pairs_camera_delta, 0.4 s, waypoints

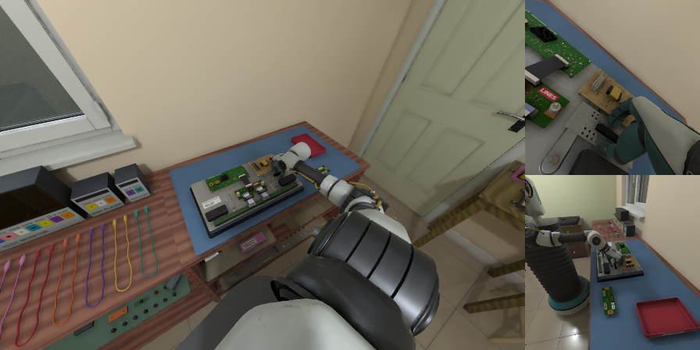R 82 -14 907, 0 69 72, -52 -62 59, 34, tips 15 22 124, 23 72 125, 6 69 126, -10 41 61, -21 39 56. Base. Head -46 46. Camera 713, 0 -69 -72

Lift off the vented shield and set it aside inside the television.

position x=-4 y=-20 z=-24 grip=-20 thumb thumb_x=+1 thumb_y=+17 thumb_z=-3 index index_x=+0 index_y=-7 index_z=-1 middle middle_x=+0 middle_y=-8 middle_z=-2 ring ring_x=+0 ring_y=+0 ring_z=+1 little little_x=+0 little_y=+0 little_z=+0 | base forward=+0 left=+0 turn_left=+0.0
